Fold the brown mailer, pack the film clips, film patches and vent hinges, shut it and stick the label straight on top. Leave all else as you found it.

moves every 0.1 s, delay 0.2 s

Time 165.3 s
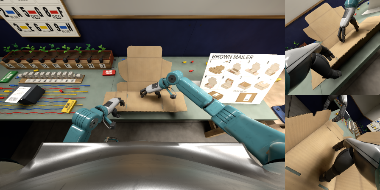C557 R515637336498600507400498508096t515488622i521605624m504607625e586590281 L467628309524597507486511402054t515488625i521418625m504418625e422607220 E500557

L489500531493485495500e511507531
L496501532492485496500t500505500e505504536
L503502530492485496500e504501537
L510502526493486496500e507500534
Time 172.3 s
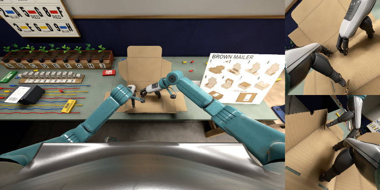C557 R515637336498600507400497508096t515489622i521605624m505607625e586590281 L486630330509600500501500400096t516510624i522397625m504397626e429605260 E500557

L460497501
L460497501t500501500
L460497501t499501500i499498499
L469498501t498501500i499499500
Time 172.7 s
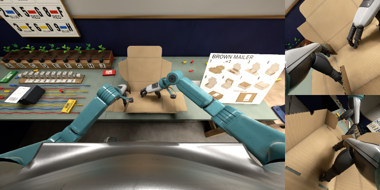C557 R515637336498600507400497508096t515489622i521605624m504607625e586590281 L470628329509600500500500400096t517509624i522397625m504397626e417604256 E500557

L485499501
hold
hold
Rm501495502
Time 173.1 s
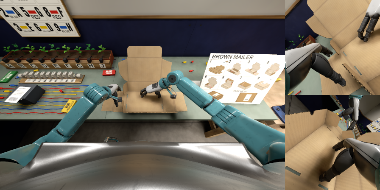C557 R515637336498600507400497508096t515489622i521605624m504607625e586590281 L462627329509600500500500400096t515510624i521396625m504397626e411602253 E500557

hold
hold
hold
hold
Rm502495501
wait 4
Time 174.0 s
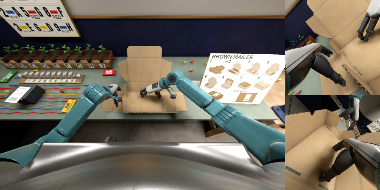C557 R515637336498600507400498507096t515488622i521605624m504606625e586590281 L463627329509600500500500400096t515510624i521396625m504397626e411602253 E500557

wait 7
Rm503494502
hold
hold
hold
hold
hold
Rm502494503
hold
hold
hold
hold
Rm502495501
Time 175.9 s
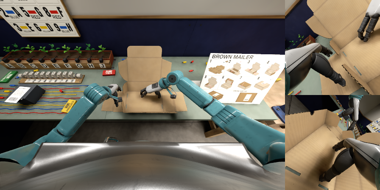C557 R515637336498600507400497507096t515488622i521605624m504606626e586590281 L463627329509600500500500400096t515510624i521396625m504397626e411602253 E500557

hold
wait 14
R502495493497506497500t500509503i500499500m501495501 Lt500498501i500503501m500501500
R502479489496514497500t500514503i500496501m500494500 Lt500493501i500508501m500507500
R501473488496521498500t500510502i500493501m499496500 Lt500488501i500512501m500511500
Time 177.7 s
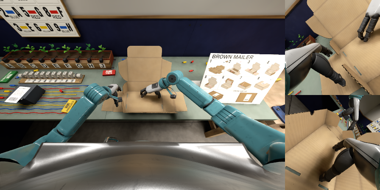C557 R515637336498600506400498508096t515490623i521605624m504607625e587591280 L463627329509600500500500400096t515510624i521396625m504397626e411602253 E500557

R500479486496526498500t500504500i500493501m499497500 Lt500488500i500510500m500511500
R500485486496529498500t500501499i500495500m500496499 Lt500490500i500508499m500512500
R500487486495530499500t500501500i500496500 L496501501t500491500i500508500m500512500
R501488486495530499500t500503500i500496500m500496500 L481500501t500491500i500509500m500506500
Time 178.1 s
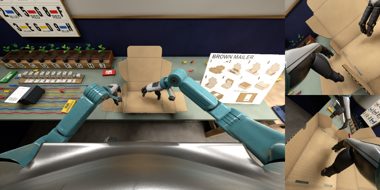C557 R516628331502600501406502535083t515501625i521598626m504600626e590591277 L463627329509600500500500400076t515499625i521408626m504407625e411602253 E500557

R500488485496530499500t500504500i500496500m500494500 L466499499500500499500t500490500i500505500
R500488485496530498500i500496500 L459499498502499496500t500502500i500499500m500502500e466485479
R500488485496529498500t500503500i500496500m500495500 L462500496505497491500t500499500i500502500m500503500e466484470
R501488486496529499500t500503500i500496500m500495500 L470501495508495487500t501489498i500509499m500505499
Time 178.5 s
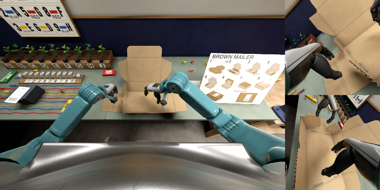C557 R516622324503600493434507575073t515504625i521592626m504593625e587597271 L453627329510599501501501400054t515486625i521418626m504416626e402598248 E500557

R501488485496530499500t500503500i500496500m500495500 L478501494510495484500t500500499i500500499m500502500
R500488483495530499500t500503500i500496500m500495500 L481501494510495483500t500501500i500499500
R499493480495528498500t500503500i500496500m500495500 L482502494510494483500m500499500
R497508474497520498500t500503500i500496500m500495500 L482503494510494484500
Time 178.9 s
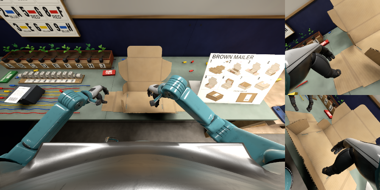C557 R517617317499599486473513595065t516508625i521587626m504587625e578601269 L442627327529595513508512401048t515484624i521421625m504420625e392593232 E500557

R496524471498512499500t500503500i500495500m500495500 L483503493511494484500
R497538483t500503500i500495500m500495500 L483503493511494483500
R499544501t500503500i500495500m500495500 L483503494510494483500
R500536511t500504500i500495500m500495500 L483503495510494483500
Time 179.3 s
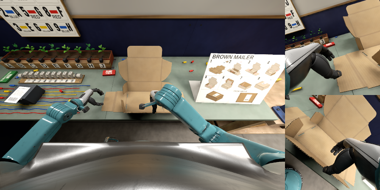C557 R515622307496598483499517598055t516511625i521582626m504581625e576605260 L435627325549582530521523405052t515486625i521420626m504420625e391589218 E500557

R500522512500500500500i500495500m500495500 L483505495510495484500
R500510507t500499500i500495500m500495500 L483512495509495486500
Ri500494500m500495500 L483517496508496488500
Ri500494500m500495500 L489513498
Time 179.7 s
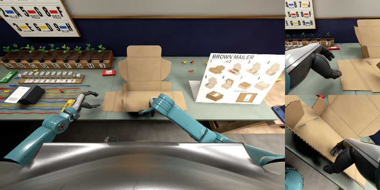C557 R515635310497598482499518598046t515514625i521575626m504575625e577605258 L428629323563563545534530411052t515486625i521420626m504420625e387584215 E500557

Ri500494500m500495500 L496505500502499498500
Ri500494500m500495500
Ri500494500m500495500
Ri500494500m500495500
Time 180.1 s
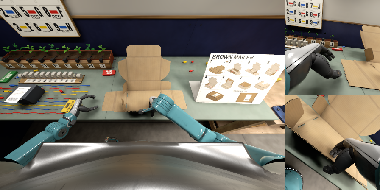C557 R515635310497598482499517598041t515512625i521568626m504568625e577606258 L425633323567554551540532414052t515486625i521420626m504420625e386583216 E500557

Ri500494500m500495500
Ri500494500m500495500
Ri500494500m500495500
Ri500494500m500495500
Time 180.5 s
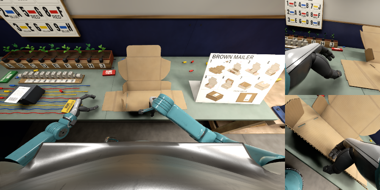C557 R515635310497598482499518598035t515512625i521561626m504562625e577606258 L425633323567554551540532414052t515486625i521420626m504420625e386583216 E500557

Ri500493500m500495500
Ri500497500m500495500
Ri500499499m500495500
Rt500505500i500499499m500497500
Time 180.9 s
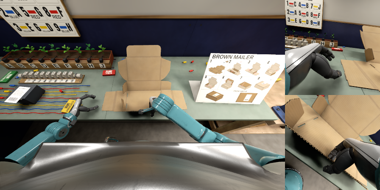C557 R515635310496598483499517598029t516512625i521555627m504556625e577605258 L425633323567555551540532414052t515486625i521420626m504420625e386583216 E500557

Rt501521497i499487495m500496497
Rt502536491i498477490m500492494
Rt503541485i497472485m501487492
Rt502527489i498477486m501492495
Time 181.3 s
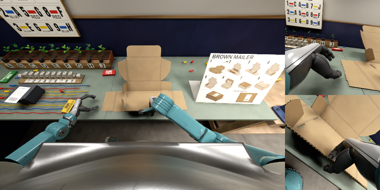C557 R515635310496598483499517598012t516523624i521549624m504552624e577605258 L425633323567555551540532414052t515486625i521420626m504420625e386583216 E500557

Rt503528488i496474484m500492497
Rt503529487m498491497
Rt504531486m500490497
Rt504532485 L500499500
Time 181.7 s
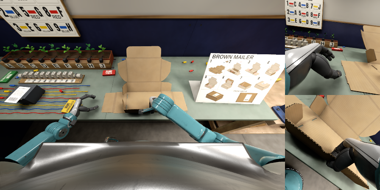C557 R515635310496598483499517598000t516532622i520544623m505546621e577605258 L425633323567555551540532414052t515486625i521420626m504420625e386583216 E500557

L500499499
hold
Ri496477485m501490494
hold
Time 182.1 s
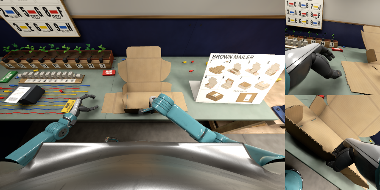C557 R515635310497598483499517599000t516531622i521543623m504544622e577605258 L425632323567555551540532414052t515486625i521420626m504420625e386583216 E500557

hold
R500494500 L503501498
R500486501 L505503495
R500482502 L507504493500499500500
R500482503m501489493 L507503494
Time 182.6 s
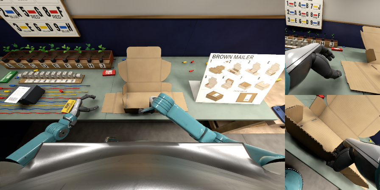C557 R515632311497598483499517598000t516531622i521543623m505544622e577605259 L426633322567555551540532414052t515486625i521420626m504420625e386583215 E500557

R500482503
R500483504 L501501499
R500489503t503532486i496478486
hold
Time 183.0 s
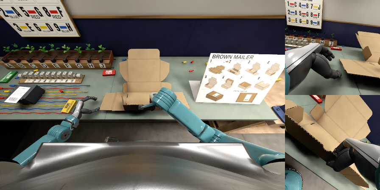C557 R515625312496598483499517598000t516531622i521543623m504543622e575604263 L428634320566554551540532414052t515486625i521420626m504420625e389585213 E500557

hold
Rm501488492
L501500500
L507500500
L513500500
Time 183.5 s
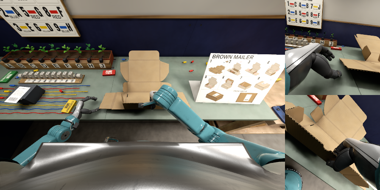C557 R515624312497598483499517598000t516531622i521543623m505543622e574604263 L428634320566555551540532414052t515486625i521420626m504420625e389585213 E500557

Rm501487491 L517500500
R500501500 L516500500
R500507498 L510500500
R500514497
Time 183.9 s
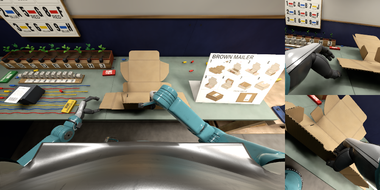C557 R515624312497598483499517598000t516531622i521543623m505543622e574604263 L433634320566554551541532414052t515486625i521420626m504420625e394589211 E500557

R500518496i496479487m501487490
R500518497
R501519498
R501518498
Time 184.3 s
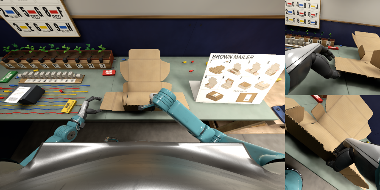C557 R515629311497598483499517598000t516531622i521543623m505543622e575605261 L435634320566555551540532414052t515486625i521420626m504420625e395590211 E500557

R500514498
R500510498 Lt500501500
R500510498
R500512498 L500499501498500500500
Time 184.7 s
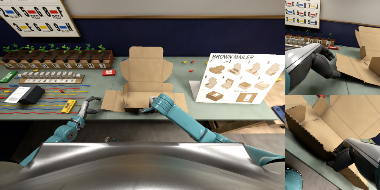C557 R515635311496598483499517599000t516531623i521543623m505543621e577606257 L435634320566554551540532414052t515486625i521420626m504420625e395590211 E500557

Rt504535484i496479486m501493497 L501498503492501499500
R500511497 L502496505485503499500
L501495506482504500500
L502495508481505500500t501499499
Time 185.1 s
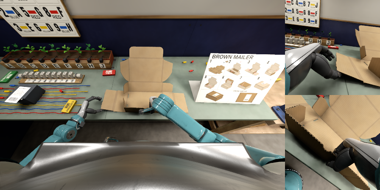C557 R515636311496599483499517599000t516530623i521541622m505542621e577606257 L435634321567558546540525412053t515488625i521420626m504420625e393589212 E500557

L505495511484509499500t501498499
L509496515487513498500t501497500
R500510496 L509498516489515499500t501497500
L509498518491516499500t501496500
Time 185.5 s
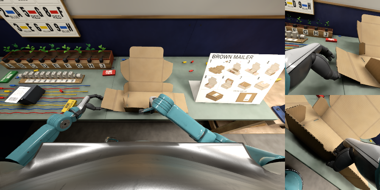C557 R515636311496599484499516599000t516530623i521542622m504542622e577606257 L437632323572566523530502404054t514489624i521420626m504420625e384583225 E500557

L510499522495515500500t502496500
L512500526499514501500
L514501527502512501500t502497501
L513502526503510502500
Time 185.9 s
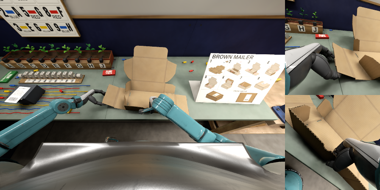C557 R515636311496599484499516599000t517530623i521542622m504541621e577606257 L442632330575567500508492401052t514487624i521420626m504420625e381579244 E500557

L509501516502506502500
L504500506t502500500
L500500501500500500500
Lt501501500
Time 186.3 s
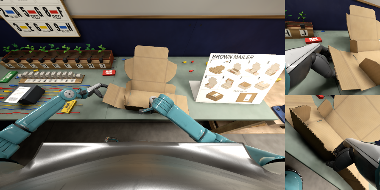C557 R515636311496599484499516599000t517530623i521542622m504541621e577606257 L446632338573568493495495400050t515485625i521420626m504420625e386583251 E500557

hold
L502500500500500500500
L511498500500503499500t500501500
L521495499500506497500
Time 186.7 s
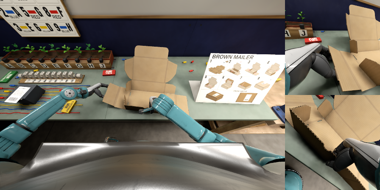C557 R515636311496599484499516599000t517530623i521542622m504541621e577606257 L446632338573568493495495400051t516486625i521420626m504420625e386584251 E500557

L526495499499505496500t500501500
L527496501499503496500i501500500
L526498506498501498500
L524499512497501499500
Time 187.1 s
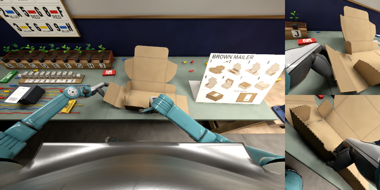C557 R515636311496599484499516599000t517530623i521542622m504541621e577606257 L455630338575564488489494401052t516486624i521420626m504420625e389586254 E500557

L519499519496501499500t499500500
L514499524495500500500
L510500526495501500500
L508501528496502500500
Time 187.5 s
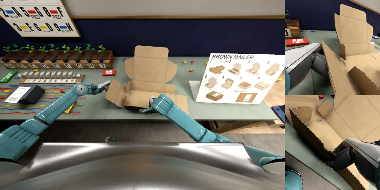C557 R515636311496599484499516599000t517530623i521542622m504541621e577606257 L463630344577562484487490401052t515486624i521420626m504420625e396588263 E500557

L507501528497502500500t501500500i500499499
L506501526497501500500t502500500
L504500517i499500500
Lt503499500i500500501
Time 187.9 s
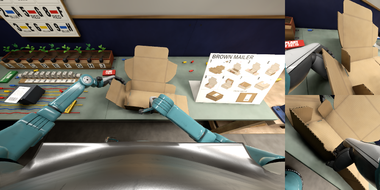C557 R515636311496599484499516599000t517530623i521542622m504541621e577606257 L467630355576561478484484403053t513487624i521420625m504420625e405588275 E500557

hold
Lt504498500
L501500501499501500500
L508502505494505500500t505498500
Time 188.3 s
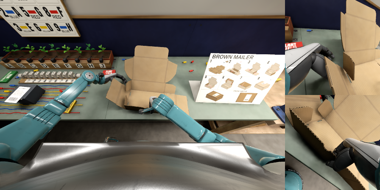C557 R515636311496599484499516599000t517530623i521542622m504541621e577606257 L467630357576560477484483403053t513488624i521419626m504420625e406587276 E500557

L515503509489510501500
L518502507490515501500
L518499503493517502500t504498500
L517498499496518502500
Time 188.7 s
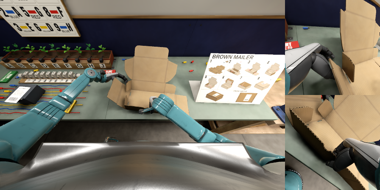C557 R515636311496599484499516599000t517530623i521542622m504541621e577606257 L471631359573558464475474407053t515487624i521420626m504420625e416583287 E500557

L515497495499518501500
L511495488505515500500t503498500
L506494481510510499500
L502493475513504498500
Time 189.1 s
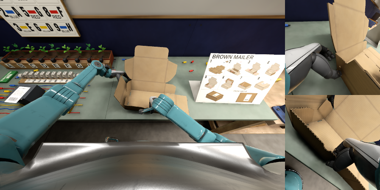C557 R515636311496599484499516599000t517530623i521542622m504541621e577606257 L476629357561557445453470417051t516485624i521420626m504420625e426577295 E500557

L502491472514498498500t502500500
L504492476511492499500t502501500i500502499
L506495484505486499500i500503499
L504498491502482498500t501501500e478507474
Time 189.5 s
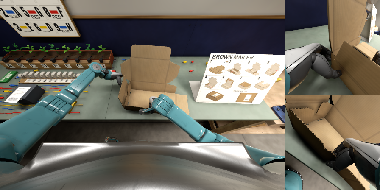C557 R515636311496599483499517599000t517530623i521542622m504541621e577606257 L478626348560566455450487414051t516485624i521418626m504420625e410586281 E500557

L501500495501481498500t503501501i500504500e481505476
L499501496501481499500
L499502497501480499500t508501501
L499502496502480499500t509501501i500503500
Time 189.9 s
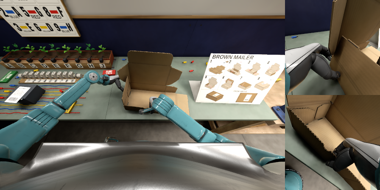C557 R516636311496599483499517599000t517530623i521542622m504541621e577606257 L478625346568567472469491405052t511486624i521419625m504419625e404588273 E500557

L499501495502480499500t510501501
L500500488504484499500t511502501i500501500
L500499477507489500500t512503501i500499500
L501499472510494503500t512507501i500498500
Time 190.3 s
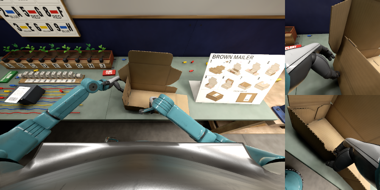C557 R516636311496598483499517599000t517530623i521542622m504541621e577606257 L475625346573568493496494400049t510484624i521422625m504419625e400591264 E500557

L503498474512495504500t512510501
L504497480514495505500t512513501
L505497486516496505500t512514501
L506497490517496506500t513516500
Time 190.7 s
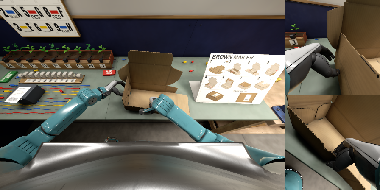C557 R516636311496599483499517599000t517530623i521542622m504541621e577606257 L473623337569571513508511401044t513479624i521420625m504419625e399596246 E500557

L506497491517496506500t513516500
L507497491517496506500t513517500
L507498491517495506500t514515500
L507498491516497506500t514515500
